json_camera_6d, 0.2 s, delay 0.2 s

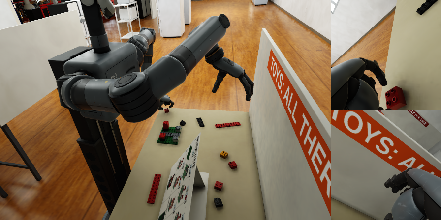R 237 -67 736, 9 83 55, 92 13 -36, 96, tips 17 -13 122, 29 106 123, 6 107 125, -18 107 121. L 4 -15 1516, 6 71 70, -93 30 -22, 26, tips 17 -17 108, 27 -75 109, 6 -44 74, -13 -40 66. Base. Camera 1606, -9 -83 -55
{"right": {"position": [0.237, -0.067, 0.736], "rotation": [0.370, -0.538, 0.758, 0.924, 0.133, -0.357], "gripper": 0.096, "thumb": [0.017, -0.013, 0.122], "index": [0.029, 0.106, 0.123], "middle": [0.006, 0.107, 0.125], "ring": [-0.018, 0.107, 0.121]}, "left": {"position": [0.004, -0.015, 1.516], "rotation": [0.367, 0.638, -0.676, -0.928, 0.300, -0.221], "gripper": 0.026, "thumb": [0.017, -0.017, 0.108], "index": [0.027, -0.075, 0.109], "middle": [0.006, -0.044, 0.074], "ring": [-0.013, -0.040, 0.066]}, "base": [0.000, 0.000, 0.000]}

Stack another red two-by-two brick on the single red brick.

{"right": {"position": [0.237, -0.067, 0.736], "rotation": [0.370, -0.538, 0.758, 0.924, 0.133, -0.358], "gripper": 0.096, "thumb": [0.017, -0.013, 0.122], "index": [0.029, 0.106, 0.124], "middle": [0.006, 0.107, 0.125], "ring": [-0.018, 0.107, 0.121]}, "left": {"position": [0.010, 0.001, 1.528], "rotation": [0.367, 0.639, -0.676, -0.928, 0.301, -0.220], "gripper": 0.018, "thumb": [0.017, -0.022, 0.108], "index": [0.026, -0.070, 0.109], "middle": [0.006, -0.044, 0.074], "ring": [-0.013, -0.041, 0.066]}, "base": [0.000, 0.000, 0.000]}
